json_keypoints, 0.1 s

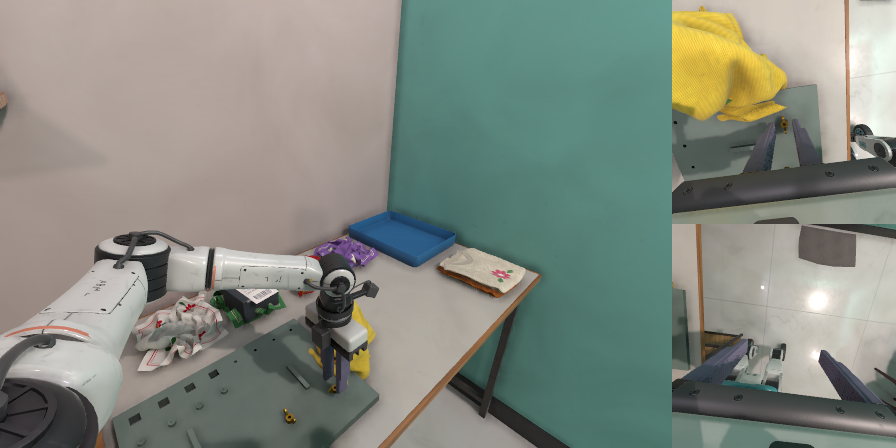R 416 -145 416, 0 0 -100, 0 -100 0, 128. L 434 417 52, 0 0 -100, 1 -100 0, 30. Base. Head 49 24. Camera 131 69 614, 60 69 -41, 75 -66 0
{"right": {"points": [416.0, -145.2, 535.5, 416.0, -71.3, 415.5, 416.0, -219.3, 415.6]}, "left": {"points": [433.8, 416.8, 171.7, 434.1, 392.0, 51.6, 433.7, 442.2, 51.8]}, "base": [0.0, 0.0, 0.000], "head": [0.849, 0.421]}

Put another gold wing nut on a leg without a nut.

{"left": {"points": [433.0, 416.4, 157.4, 433.5, 391.6, 37.3, 433.2, 441.8, 37.4]}}
